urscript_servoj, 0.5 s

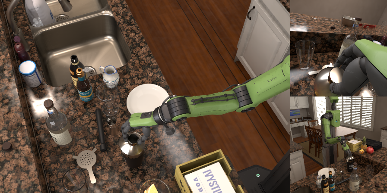R joints 21 15 94 -65 45, 642 -279 1131, 37 18 -91, 77 -61 19, 33, tips 15 23 124, 24 70 125, 6 71 125, -10 43 56. Torso joints 945. Camera 788 259 2318, -18 -50 -85, -93 36 -1
servoj([0.3611, 0.2646, 1.6420, -1.1325, 0.7910])
rq_move(168)
set_thumb([0.015, 0.023, 0.124])
set_index([0.024, 0.070, 0.125])
set_middle([0.006, 0.071, 0.125])
set_ring([-0.010, 0.043, 0.056])
set_torso([0.945])

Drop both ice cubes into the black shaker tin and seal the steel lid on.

servoj([0.4662, 0.2461, 1.5320, -1.2854, 0.7717])
rq_move(207)
set_thumb([0.017, 0.056, 0.112])
set_index([0.022, 0.054, 0.121])
set_middle([0.005, 0.054, 0.118])
set_ring([-0.010, 0.044, 0.056])
